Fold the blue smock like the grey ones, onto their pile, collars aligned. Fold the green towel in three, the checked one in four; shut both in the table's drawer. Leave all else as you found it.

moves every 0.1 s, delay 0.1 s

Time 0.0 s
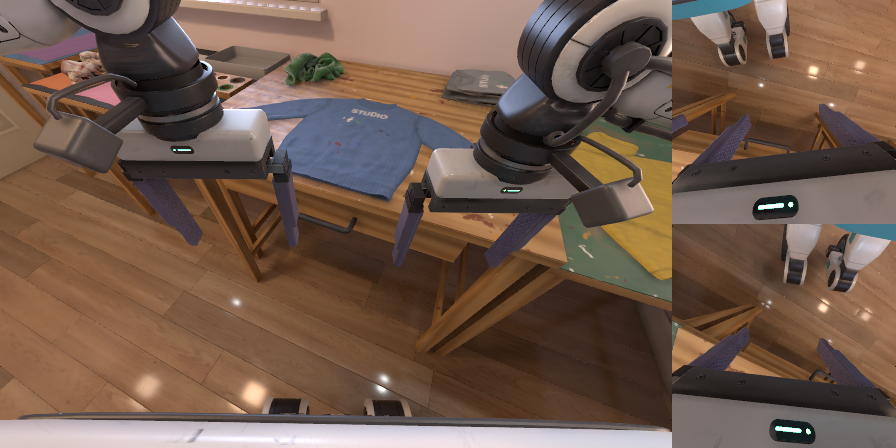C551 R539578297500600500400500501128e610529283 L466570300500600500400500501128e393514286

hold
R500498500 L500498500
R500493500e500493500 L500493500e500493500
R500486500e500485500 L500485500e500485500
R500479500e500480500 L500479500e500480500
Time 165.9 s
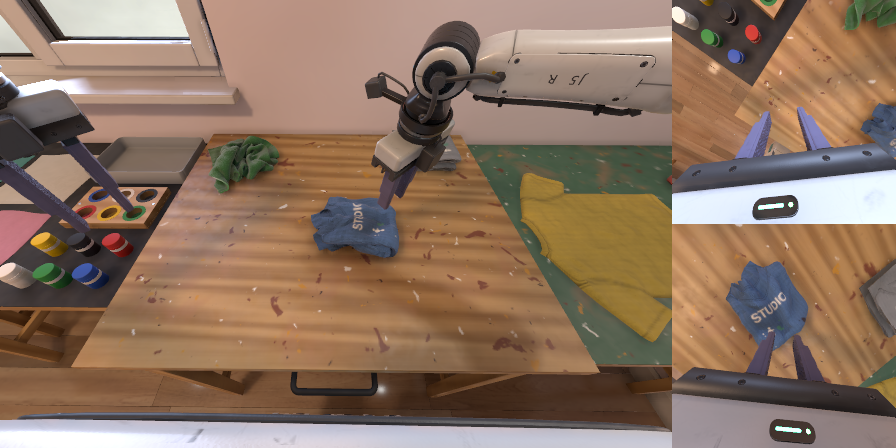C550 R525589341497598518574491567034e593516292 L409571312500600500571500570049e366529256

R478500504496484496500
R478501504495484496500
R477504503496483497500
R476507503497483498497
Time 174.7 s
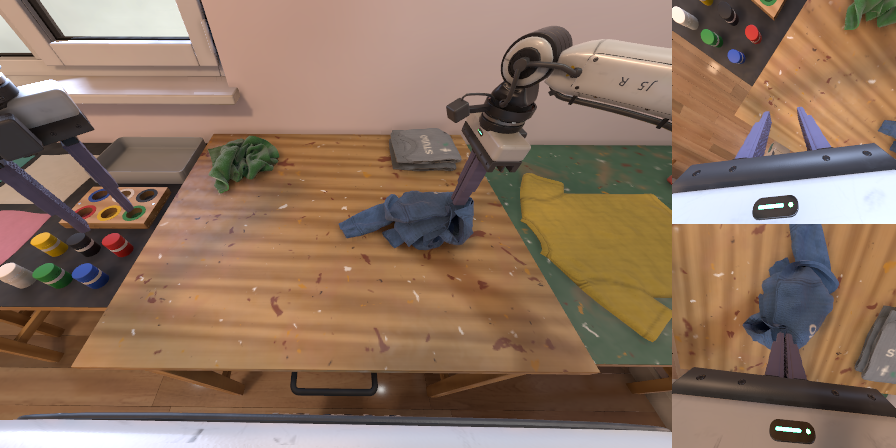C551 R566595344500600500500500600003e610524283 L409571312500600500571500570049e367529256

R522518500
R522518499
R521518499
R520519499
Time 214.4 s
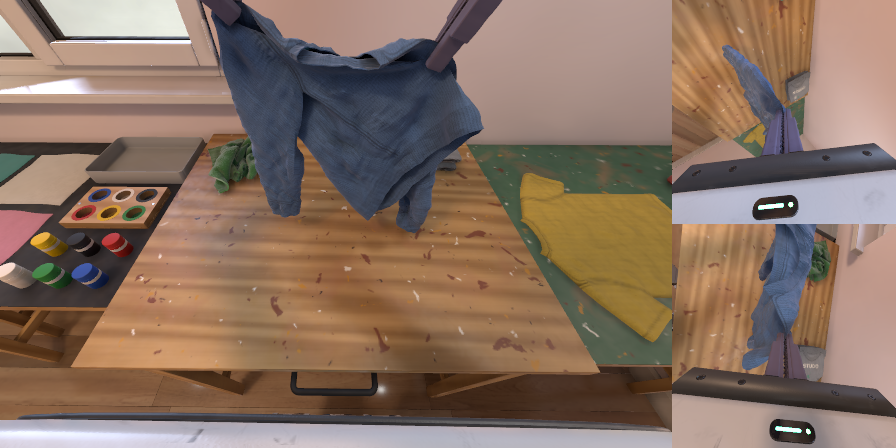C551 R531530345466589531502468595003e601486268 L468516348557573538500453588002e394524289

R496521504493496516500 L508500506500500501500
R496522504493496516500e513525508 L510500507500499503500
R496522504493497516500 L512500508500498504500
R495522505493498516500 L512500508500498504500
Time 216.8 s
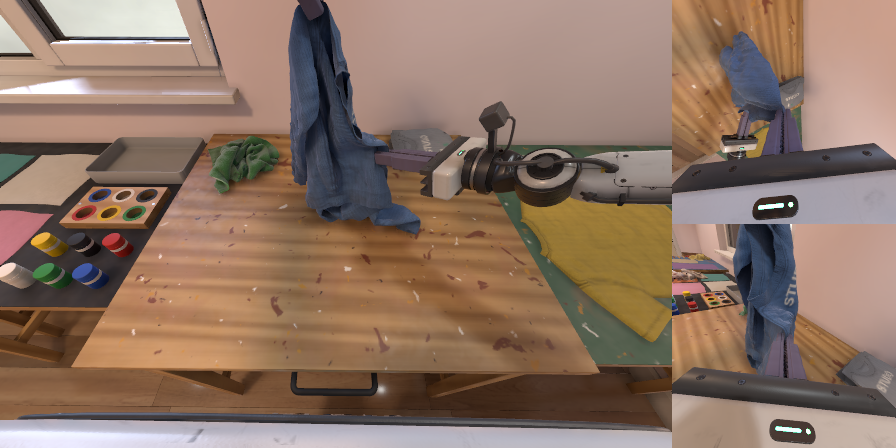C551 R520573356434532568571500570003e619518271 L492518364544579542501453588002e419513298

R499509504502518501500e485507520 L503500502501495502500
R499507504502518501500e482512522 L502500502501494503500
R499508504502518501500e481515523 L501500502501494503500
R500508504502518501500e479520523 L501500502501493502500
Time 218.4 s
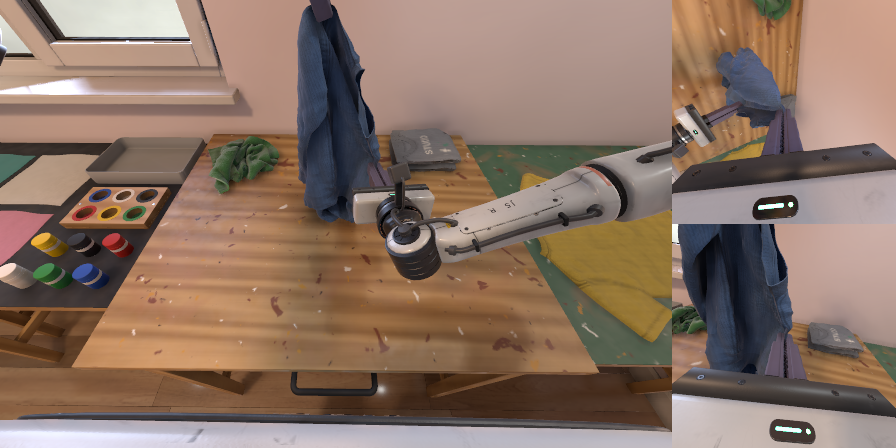C551 R519583360492524597600500508003e591533295 L494519367526581552486450585002e426509299

hold
hold
hold
hold
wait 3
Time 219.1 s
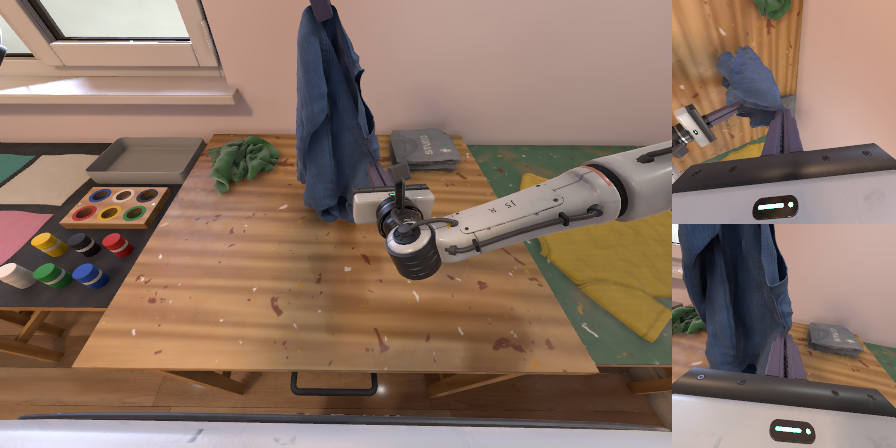C551 R519583360492524597600500508003e591533295 L494519367526581552486450585002e426509299

hold
R501500500500500500510
R501500500500500500504
R501500500500500500506
R502500500
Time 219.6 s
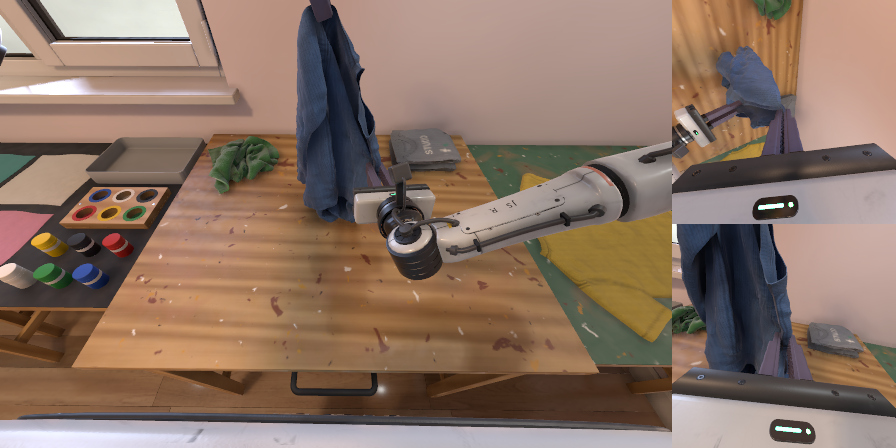C551 R519583360492524597600500508013e591533295 L494519367526581552486450585002e426509298

hold
R502500500
R501500500500501500509
R501500500
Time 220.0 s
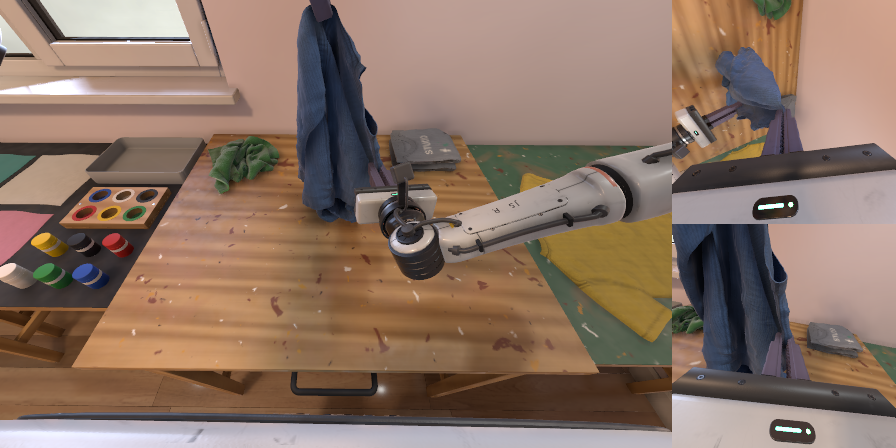C551 R520583360492524597600500508014e592533295 L494519367526581552486450585002e426509298

hold
hold
hold
hold
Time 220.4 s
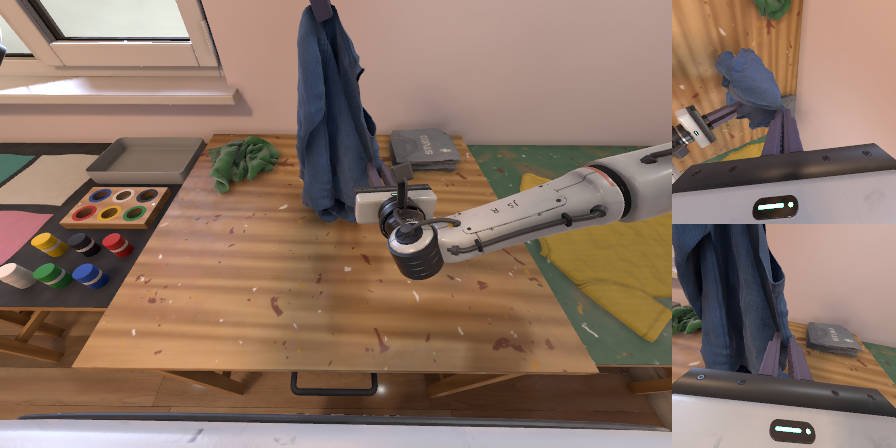C551 R520583360493524597600500507013e592533295 L494519367526581552486450585002e426509298

hold
hold
hold
hold
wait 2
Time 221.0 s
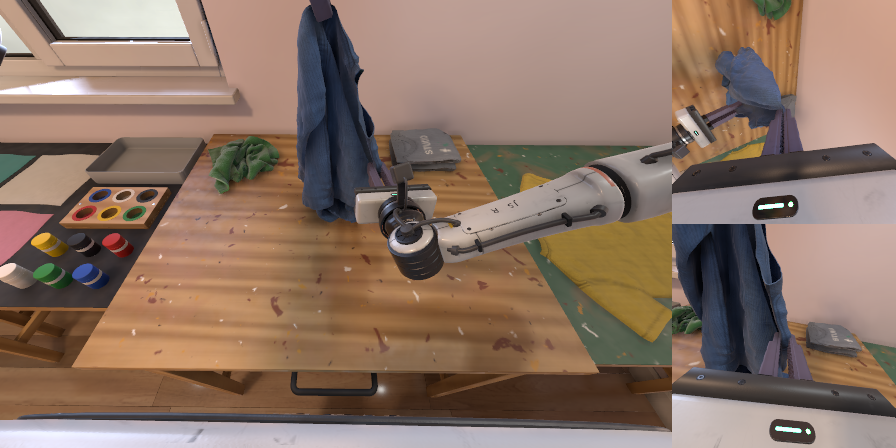C551 R520583360493524597600500507013e592533295 L494519367526581552486450585002e426509298

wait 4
R500499500500500500493
R500499500500500500493
R500500500500500500493
hold
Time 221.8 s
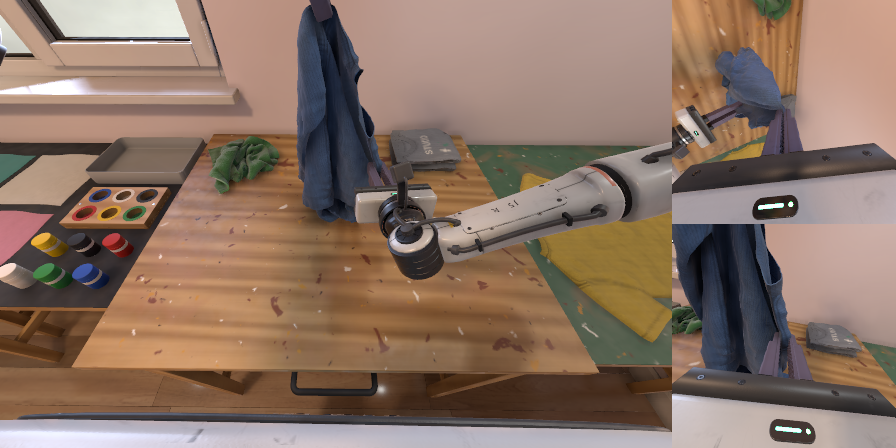C551 R520583360493524597600500508010e592533295 L494519367526581552486450585002e426509299

R500500500500500500495
hold
hold
hold
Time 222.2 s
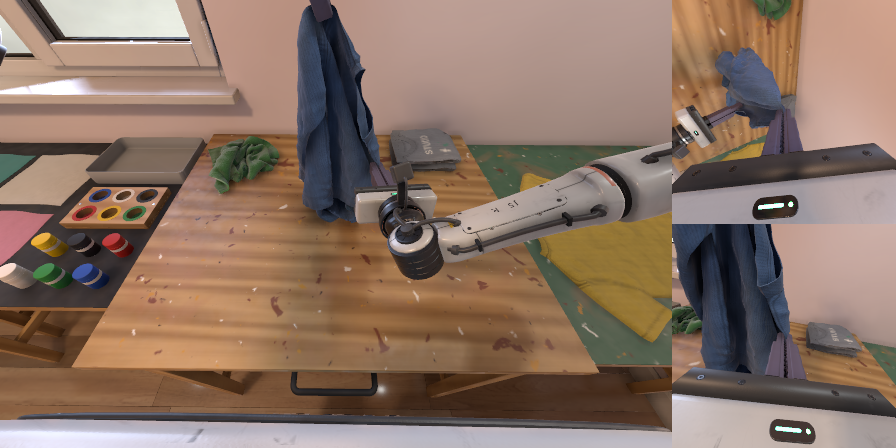C551 R520583360493524597600500508003e592533295 L494519367526581552486450585002e426509298

hold
hold
hold
R501499499499497500500
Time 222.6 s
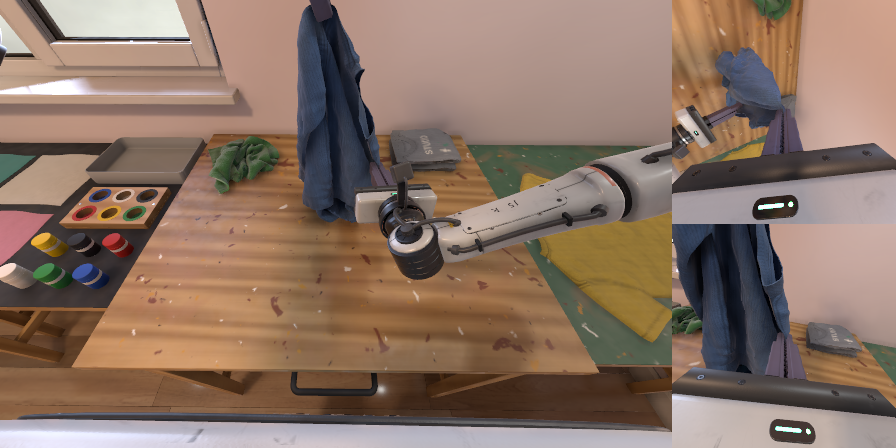C551 R520583360493524597600500508003e592533295 L494519367526581552486450585002e426509298

R501497498499494500500 L499499499
R502495498499490500500 L498499499
R502493497499488500500 L497499499
R502491496498485500500 L497499499
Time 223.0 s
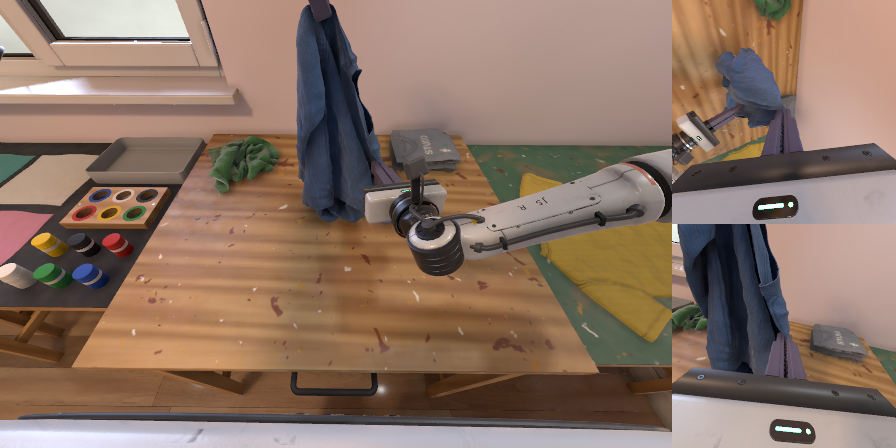C551 R521581359482525595598500518003e598530292 L493519367526581552486450585002e425509298

R502491496498483499500 L497498498
R503490496498482499500 L496498498
R502490495498482499500e533496468 L496498498
R502490495498482500500e528501469 L496499498
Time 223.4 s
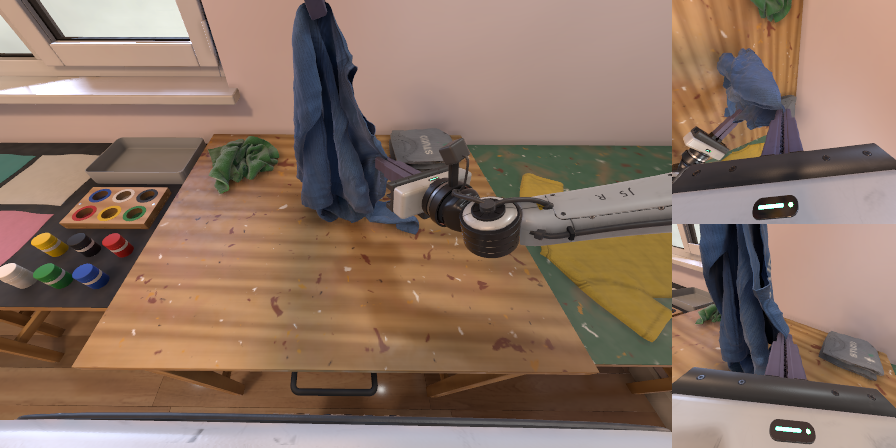C551 R522577357460528587591499542003e611524281 L492518366526581552486450585002e424509298

R502490495498482500500 L497499498
R502490495498482499500 L496498498
R501490495498483498500 L494498497499502499500
R501490495498483498500 L493498495499503498500
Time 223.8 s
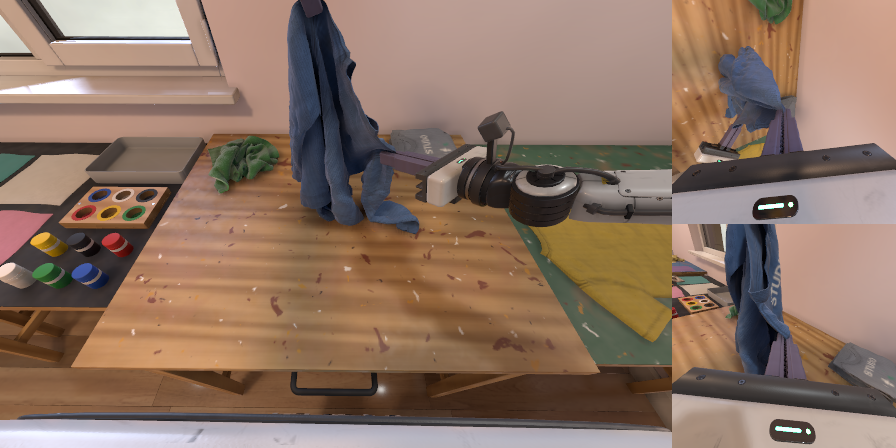C551 R523572355439531573577500564003e622523269 L490517365527581552486450585002e422508298

R501490495498482497500 L493499494499504498500
R502490496498482497500 L494498494500504498500
R502490496498483497500 L494498494500504498500
R502490495499483497500 L493499494499505499500
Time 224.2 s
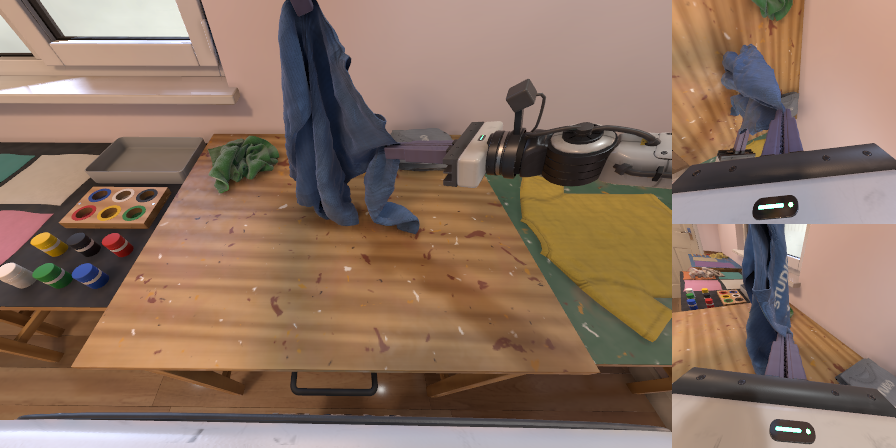C550 R524568354424536554558499582003e624520265 L487516363532581550489451586002e418510297

R501490495499482497500 L493499495499505499500
R501490495498482497500 L494498494499504498500
R502490496498483497500 L493498494499504498500
R501490495499483497500 L493498494499504498500
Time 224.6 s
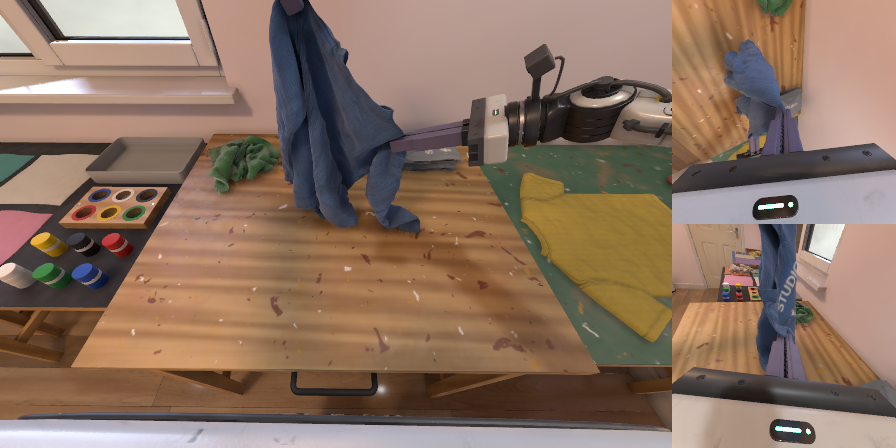C551 R525563352414541532534499594003e622519267 L484516360537580546494452588002e414512297

R501490495499482497500 L493498494499504498500
R502490496498482496500 L493498494500505498500
R502489496498484496500 L493499494500505498500
R502486495501489493500 L491499494
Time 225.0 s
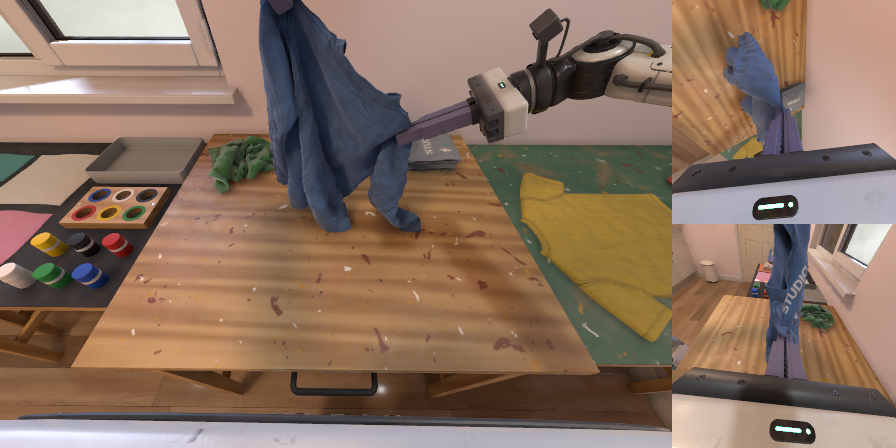C551 R526559350411546508509499600003e616518275 L481515357543579543499453588002e410514296

R503483494504495489500 L491500493499501500500
R504480494505499485500 L490500492
R504479495506501484500 L489500492
R504479496507502484500 L489501492
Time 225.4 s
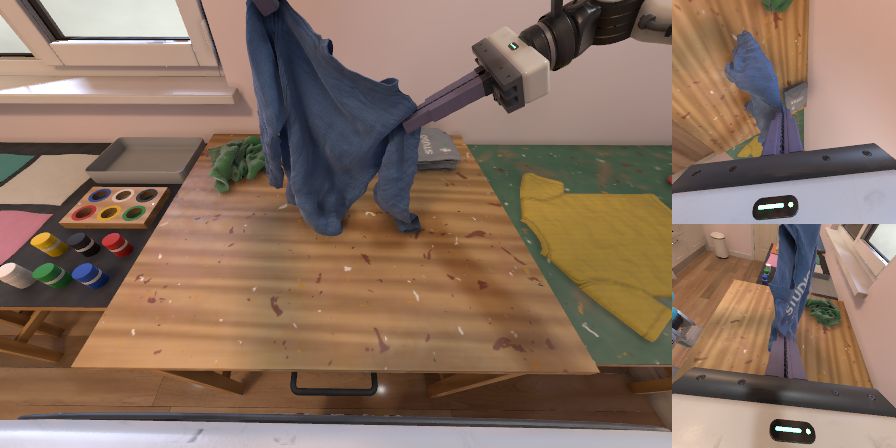C550 R527551348421560505502493600003e612510276 L477515354544580542500453588002e406515295

R504479496507502484500 L489501492
R504479496507502484500e488467488 L489500493
R504479496506502484500 L489500493e489501494
R504479496506502484500e487473490 L490501493e489501493
